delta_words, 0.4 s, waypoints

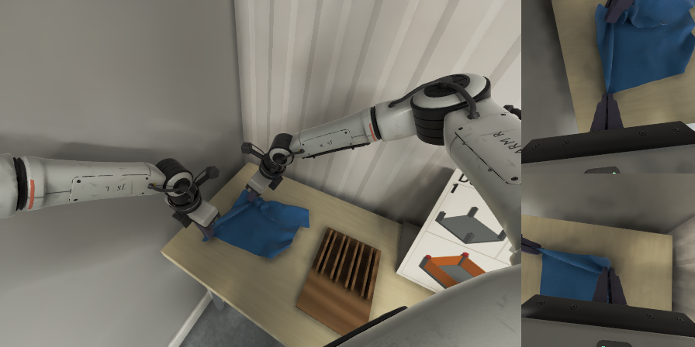R -30 552 459, -33 92 20, 53 1 85, 4. L -153 553 325, 8 99 12, 85 -1 -53, 2. Base. Head -22 44. Camera 586, 0 70 72, 100 0 0

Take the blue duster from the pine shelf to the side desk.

R down 1 away 1 tipaway 0 open 32 L right 0 tipaway 0 close 2 B500500500 E499500
